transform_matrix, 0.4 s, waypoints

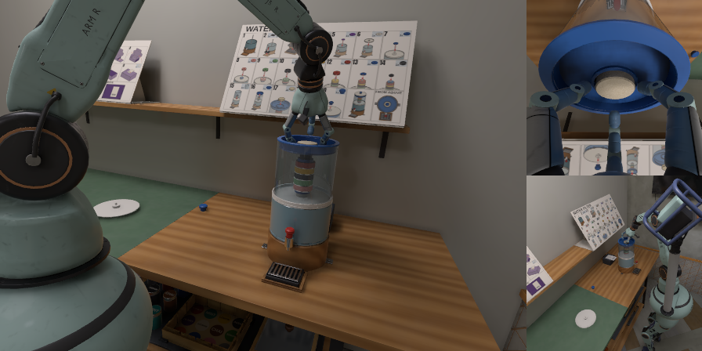R 501 -292 365, 48 3 -88, 39 89 24, 62, tips 0 -45 146, 39 24 147, -22 13 143. Base. Camera -274 -437 484, 90 32 -29, 35 -94 5
matrix: -0.789 0.390 0.475 0.501 0.457 0.889 0.028 -0.292 -0.412 0.239 -0.879 0.365; gripper: 0.062; thumb: 0.000 -0.045 0.146; index: 0.039 0.024 0.147; middle: -0.022 0.013 0.143
base: 0.000 0.000 0.000

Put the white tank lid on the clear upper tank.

matrix: -0.788 0.391 0.475 0.501 0.460 0.887 0.035 -0.292 -0.408 0.246 -0.879 0.365; gripper: 0.076; thumb: 0.000 -0.047 0.146; index: 0.040 0.024 0.146; middle: -0.039 0.023 0.146
